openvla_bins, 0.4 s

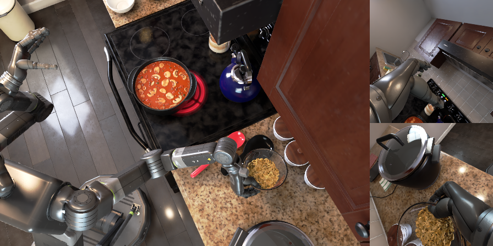R 267 242 1163, 86 25 45, -39 89 24, 0, tips 11 41 123, 17 53 125, 5 59 124, -13 62 122, -30 57 110. L -422 -229 984, 96 -27 8, 27 96 -2, 96, tips 15 12 123, 21 -106 124, 4 -106 125, -13 -107 122, -28 -104 102. Camera 1344, -4 -36 -93

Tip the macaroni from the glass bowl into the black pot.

95 75 128 126 109 73 1 128 128 128 128 128 128 128 128 128 128 128 128 128 128 128 128 128 128 128 128 128 255 128 128 128 128 128 128 128 128 128 128 128 128 128 128 128
